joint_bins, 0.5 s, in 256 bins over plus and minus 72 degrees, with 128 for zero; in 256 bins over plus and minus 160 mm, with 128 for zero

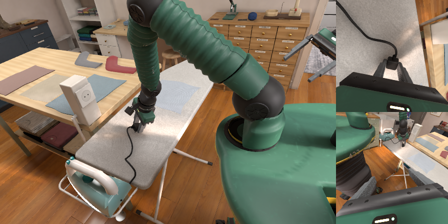R joints 15 31 13 108 44 74 16, 410 -29 1118, -27 77 -58, 76 54 36, 110. L joints 78 44 22 122 52 -20 9, 294 606 913, 18 41 -89, 74 55 40, 36. Torso joints 727. Base. Camera -333 318 1505, 76 18 -62, 14 -98 -11

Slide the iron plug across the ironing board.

128 128 128 128 128 128 128 255 96 122 79 116 157 176 114 77 128 128 128 128
